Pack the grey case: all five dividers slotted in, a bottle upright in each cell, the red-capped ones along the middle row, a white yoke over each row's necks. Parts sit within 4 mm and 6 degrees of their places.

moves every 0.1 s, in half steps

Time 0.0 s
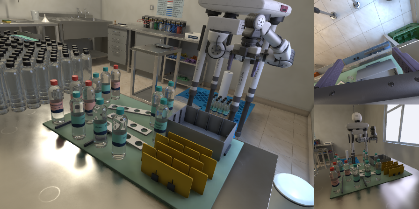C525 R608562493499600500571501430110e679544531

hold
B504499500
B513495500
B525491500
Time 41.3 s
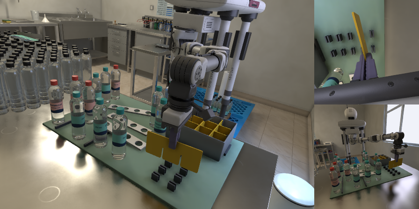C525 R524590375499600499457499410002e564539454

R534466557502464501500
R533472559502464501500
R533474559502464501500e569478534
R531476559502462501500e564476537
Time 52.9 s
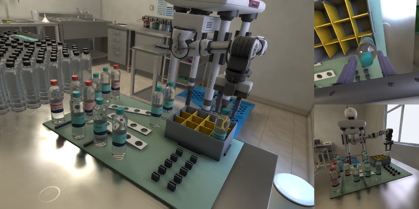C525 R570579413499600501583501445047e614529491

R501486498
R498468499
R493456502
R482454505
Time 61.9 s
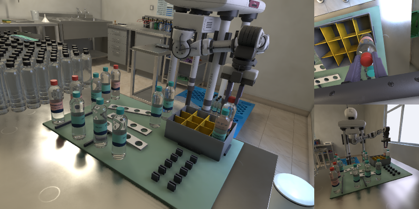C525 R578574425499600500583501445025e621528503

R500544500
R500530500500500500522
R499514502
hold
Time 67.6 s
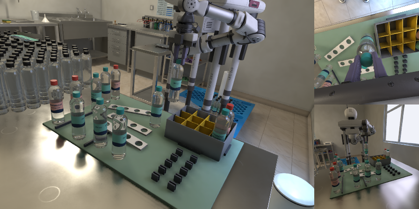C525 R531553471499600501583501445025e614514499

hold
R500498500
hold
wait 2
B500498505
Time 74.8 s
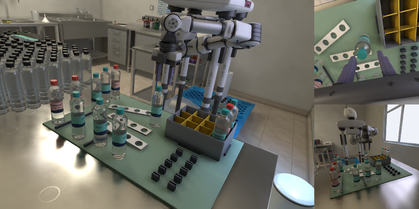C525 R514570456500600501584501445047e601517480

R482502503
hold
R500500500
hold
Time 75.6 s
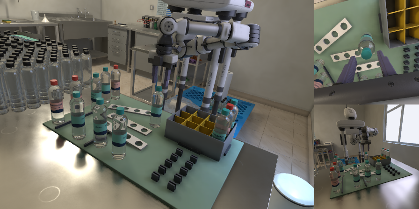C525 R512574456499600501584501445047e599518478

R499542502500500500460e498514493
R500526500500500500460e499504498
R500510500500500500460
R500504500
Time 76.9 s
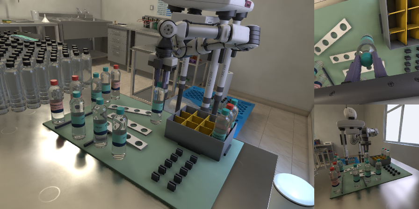C525 R512574456499600501584501445025e600518478

R531408494e516468532
R546412492e524470540
R563426491e533484545
R576442488e541500547
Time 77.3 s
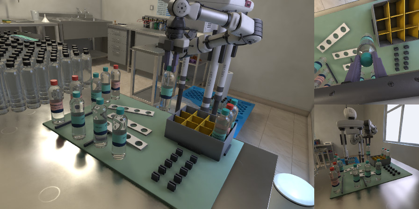C525 R522556455499600501583501445025e605513486

R587464485e546514550
R596482483e551524554
R600492483e549530553
R602498485e542512564
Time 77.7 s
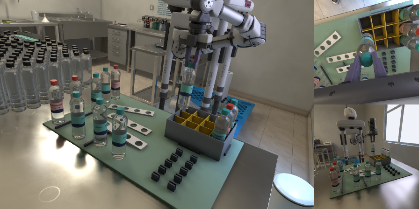C525 R542550451499600501583501445025e615517498

R602502485e536498570
R600504484e532506563
R594508485e524502556
R585510486e516492552
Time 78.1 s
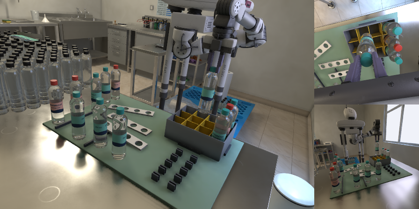C525 R564552448499600501583502445025e622518512

R565506491e512494539
R541502493e507502519
R518502495e503504505
R504500499
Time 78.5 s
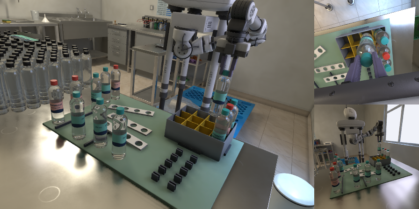C525 R574554446499600501583501445025e624518517

hold
hold
R500506500
R500518500
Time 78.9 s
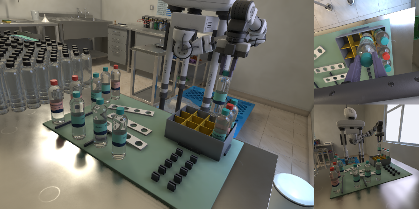C525 R574554446499600500583501445025e625519517

R499526502
R499528502502500501500
R500530500e504510501
R500532500
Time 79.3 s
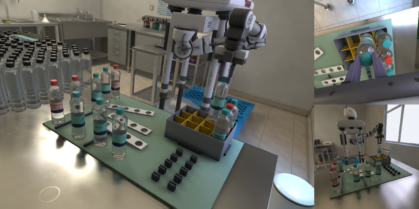C525 R574561446499600501583502445025e626522517

R499540502
R499550502
R500556500e506522502
R500556500
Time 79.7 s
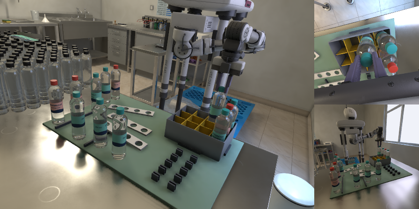C525 R574572446499600501583502445025e627527517

R500542500
R499530502500500500522
R500514500
hold
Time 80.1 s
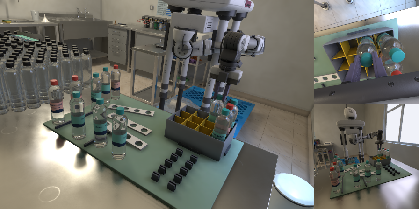C525 R574580446499600501583502445025e628531518

hold
hold
hold
hold
hold
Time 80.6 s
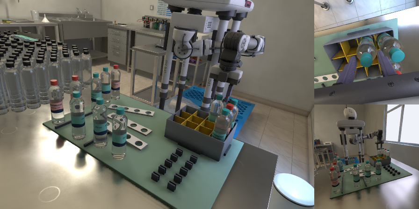C525 R574579446499600501583502445047e628531518

R500484500
R498468501
R491456502
R481452503e490470491
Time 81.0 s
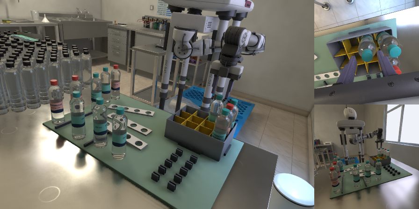C525 R573573446499600501583501445047e627528517

R453466505e485466479
R427482509
R408490509
R399492511e467474441
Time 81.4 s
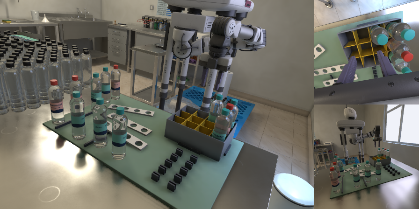C525 R559568448499600501583501445047e623522510

R395492512e460470437
R393492511e456470436
R395494512e450472434
R395494512e446478433
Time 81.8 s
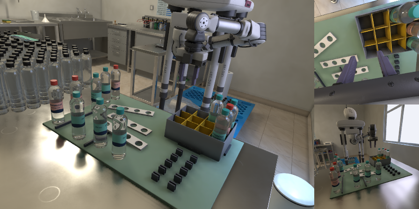C525 R536567451499600501584501445047e613515495

R395496512e441504421
R393496511e433508419
R393498510e426492429
R395498512e420500430
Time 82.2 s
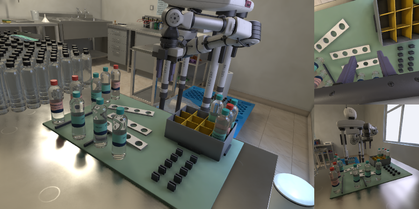C525 R513566453500600502584501445047e598514479

R395500512e416516429
R395502512
R395502512
R393502511
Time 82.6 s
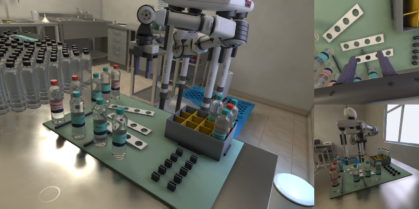C525 R489566456500600502584501445047e579515465

R393504511e399506459
R395504512e396520463
R395506510
R395508510
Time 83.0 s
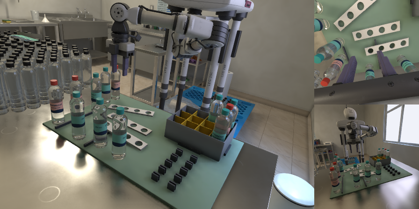C525 R466567458500600502584501445047e556517457

R395508512
R395508512e397500498
R395508512e396498506
R395508510498500501500e397504511
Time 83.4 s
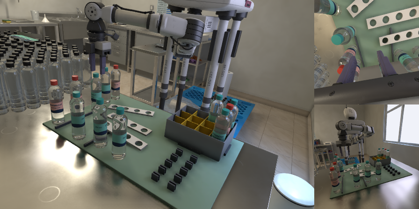C525 R443569461500600502584501445047e532518456

R400510509e400510516
R408510509e412510519
R430508505
R456504502
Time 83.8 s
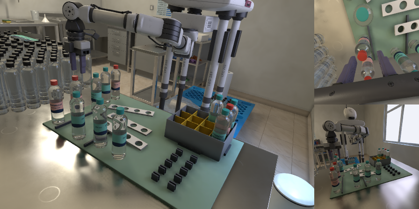C525 R423571463500600501584500445047e513520460

R479502500
hold
hold
hold
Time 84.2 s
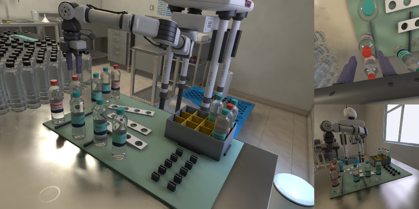C525 R421571463500600501584501445047e510521461

R500516500
R500532500
R500542500
R500540500500500500460
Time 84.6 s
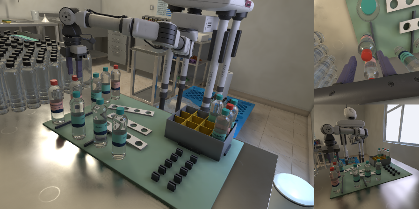C525 R421577463500600501584501445047e511524460

R500526500500500500460e501506498
R500512500500500500460
hold
R500500500500500500460
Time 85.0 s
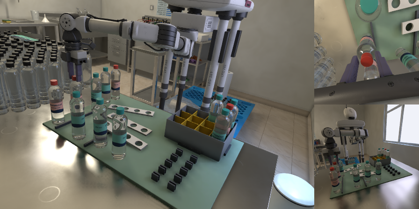C525 R421580463500600501584501445030e511525460

R500500500500500500470
hold
hold
hold
R500486500
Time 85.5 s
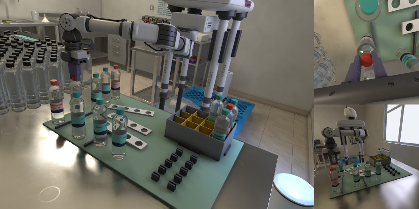C525 R421580463500600501584501445025e511525459

R500468500
R507448498
R521436493
R546442484e547470495
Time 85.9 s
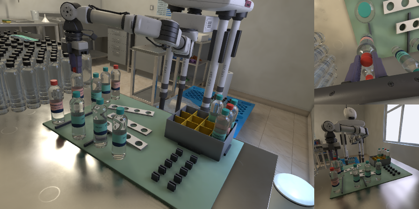C525 R424570462500600501583501445025e512521460

R569458476e570472488
R587468471e585478486
R594472468e591484488
R596472469e594488491
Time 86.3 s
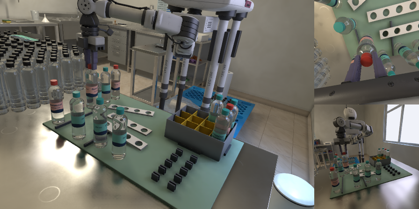C525 R443563455500600501584501445025e530516457

R597472471e592488497
R597474471e593488503
R597474473e592494507
R599474474e590496511
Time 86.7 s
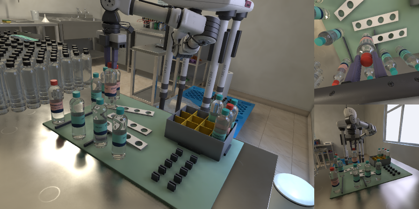C525 R464558449499600501584501445025e550514458

R599476474e589498515
R598478476e588498521
R600478478e585502524
R600478478e584506528
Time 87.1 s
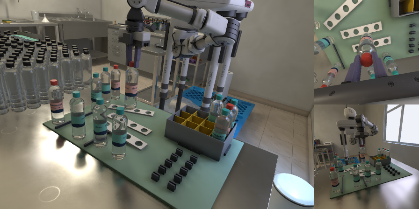C525 R486553444499600501583501445025e570514462

R600480478e581508531
R599482480e578508534
R600482483e575508538
R602486483e572514539
